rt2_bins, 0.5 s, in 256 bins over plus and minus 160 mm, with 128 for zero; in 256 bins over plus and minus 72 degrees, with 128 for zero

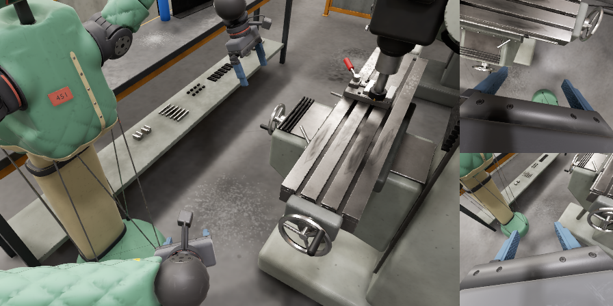R 763 -201 1305, -48 60 -63, 72 69 10, 71. L 630 317 1425, 36 8 -93, 1 -100 -8, 110. Camera 1060 -487 1958, -39 60 -69, 84 54 0

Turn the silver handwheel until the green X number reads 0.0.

0 204 166 81 145 169 96 111 136 130 132 132 110 127 0
